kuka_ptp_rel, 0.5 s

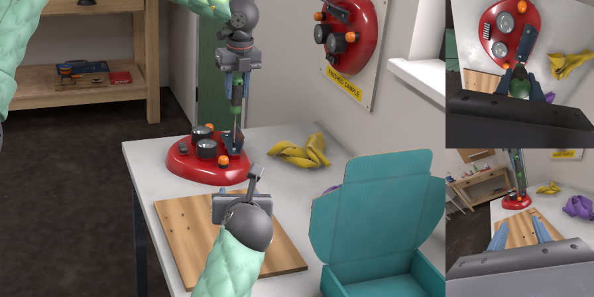R joints 70 25 -64 108 -70 43 -32, 669 210 963, -16 95 -27, 99 16 -1, 50. L joints -5 133 -9 104 -51 70 121, 620 638 1003, -2 2 -100, 91 42 -1, 32. Torso joints 464. Camera 741 -808 1608, -9 88 -47, 99 12 4

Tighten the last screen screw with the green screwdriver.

R: PTP_REL {A1 0.03, A2 -0.05, A3 -0.03, A4 -0.04, A5 -0.03, A6 0.01, A7 0.03}
L: PTP_REL {A1 -0.20, A2 -2.34, A3 1.16, A4 0.32, A5 -3.14, A6 0.60, A7 -9.62}
L: GRIP(0.1)
